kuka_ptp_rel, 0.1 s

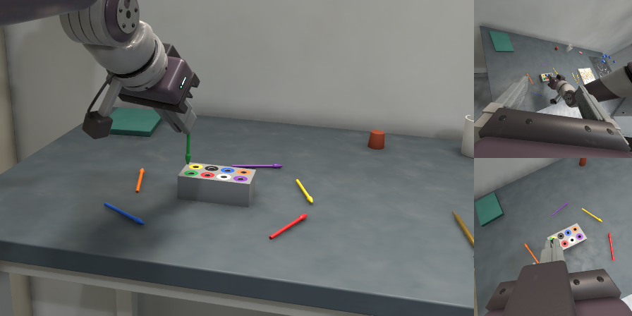R joints -17 53 39 92 31 -49 3, 505 -146 119, 69 -20 -69, -29 -96 -1, 3. L joints 4 -4 43 129 -57 -52 -139, 394 63 372, 58 -62 -53, -46 -78 42, 94. Torso joints 867. Camera -198 -348 341, 92 16 -35, 19 -98 4

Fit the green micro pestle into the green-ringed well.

R: PTP_REL {A1 0.08, A2 0.92, A3 0.00, A4 -0.81, A5 -0.12, A6 -0.10, A7 0.06}
R: GRIP(0.3)
